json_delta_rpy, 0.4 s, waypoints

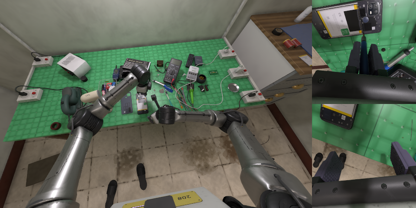R 415 -43 60, 37 21 -90, 49 -87 0, 94. L 565 13 89, 0 0 -100, 95 -31 1, 17. Camera 219 -9 667, 40 -6 -92, -15 -99 0

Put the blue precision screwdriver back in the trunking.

{"right": {"position": {"x": -0.6, "y": 0.4, "z": -0.4}}, "left": {"position": {"x": -1.4, "y": 0.8, "z": -2.1}, "rotation": {"roll": 0.0, "pitch": -0.1, "yaw": 1.3}, "grip": 0.10}}
